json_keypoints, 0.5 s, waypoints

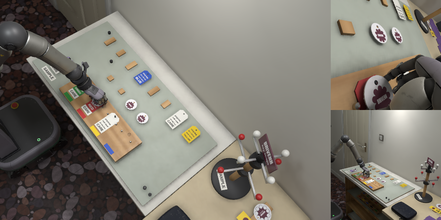R 387 -425 51, -6 -3 -100, 45 -89 0, 34, tips 12 7 104, 12 70 105, 6 37 60, -8 34 53. Base. Camera 118 -1003 1314, 35 26 -90, 76 -63 11
{"arm": {"points": [395.0, -421.4, 170.4, 375.2, -401.3, 50.7, 399.7, -449.4, 50.7], "thumb": [12.4, 6.6, 104.3], "index": [12.1, 69.8, 105.4], "middle": [5.6, 36.5, 60.0], "ring": [-8.3, 33.7, 53.5]}, "base": [0.0, 0.0, 0.000]}

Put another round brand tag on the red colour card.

{"arm": {"points": [395.0, -421.9, 167.8, 375.3, -401.9, 48.0, 399.8, -450.2, 48.2], "thumb": [12.4, 5.6, 104.3], "index": [12.1, 70.8, 105.4], "middle": [5.6, 36.5, 60.4], "ring": [-8.3, 33.7, 53.9]}, "base": [0.0, -0.4, 0.000]}
